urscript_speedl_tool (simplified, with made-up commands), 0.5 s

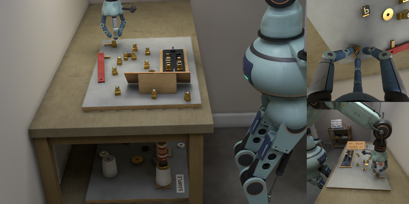R -189 646 1748, -1 100 0, -74 -1 -67, 27, tips 0 -22 147, 19 11 146, -19 11 146. Base. Camera 722, -2 49 87, 100 4 0

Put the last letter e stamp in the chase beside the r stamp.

speedl(in_tool([-0.016, 0.003, 0.007, 0.01, 0.00, 0.03]), a=5)
rq_move(206)
set_thumb([0.000, 0.000, 0.000])
set_index([0.000, 0.000, 0.000])
set_middle([0.000, 0.000, 0.000])
set_base([0.000, 0.000, 0.000])
